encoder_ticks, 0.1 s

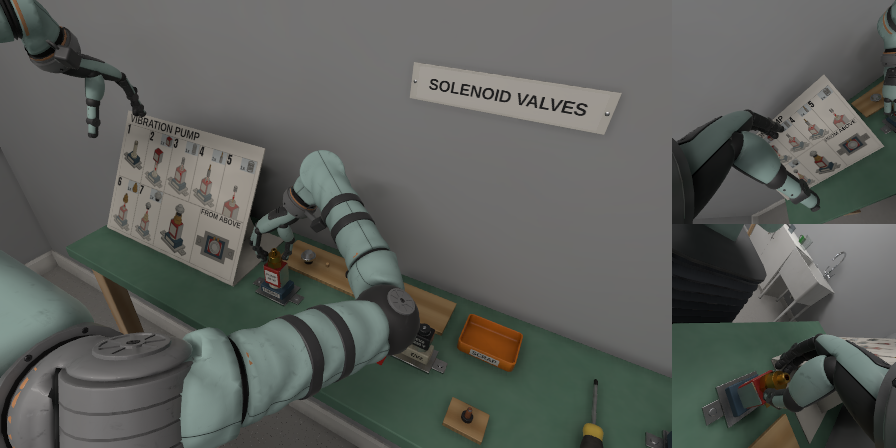R joints 70 39 -45 89 137 -106 -26, 467 -60 103, 0 0 -100, -47 88 0, 28, tips 13 19 104, 20 59 105, 5 59 105. L joints 150 78 -91 128 141 -109 124, 360 153 370, 0 0 -100, -98 -19 0, 81, tips 13 10 103, 18 -89 104, 3 -90 105. Torso joints 233. Base. Camera -1 -476 617, 70 41 -58, 52 -86 1
2843,2495,1536,3058,3606,838,1758,28,13,19,104,20,59,105,5,59,105,3750,2935,1014,3506,3651,806,3457,81,13,10,103,18,-89,104,3,-90,105,233,0,0,2048

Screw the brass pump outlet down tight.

2913,2440,1480,2940,3772,652,1610,28,13,19,104,20,59,105,5,59,105,3750,2936,1014,3507,3651,806,3457,81,13,10,103,18,-89,104,3,-90,105,233,0,0,2048
